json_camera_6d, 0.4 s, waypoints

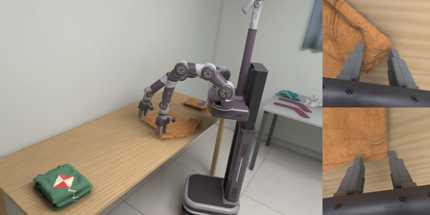R -150 61 1986, -26 79 56, -70 25 -67, 42. L 4 179 1759, -7 91 41, -70 25 -67, 42. Base. Camera 920, 7 -91 -41
{"right": {"position": [-0.150, 0.061, 1.986], "rotation": [0.668, 0.562, -0.488, -0.698, 0.248, -0.672], "gripper": 0.042}, "left": {"position": [0.004, 0.179, 1.759], "rotation": [0.712, 0.331, -0.619, -0.699, 0.249, -0.671], "gripper": 0.042}, "base": [0.000, 0.000, 0.000]}

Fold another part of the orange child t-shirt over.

{"right": {"position": [-0.150, 0.081, 2.001], "rotation": [0.676, 0.537, -0.505, -0.699, 0.249, -0.670], "gripper": 0.042}, "left": {"position": [0.005, 0.200, 1.771], "rotation": [0.712, 0.332, -0.618, -0.699, 0.248, -0.671], "gripper": 0.042}, "base": [0.000, 0.000, 0.001]}
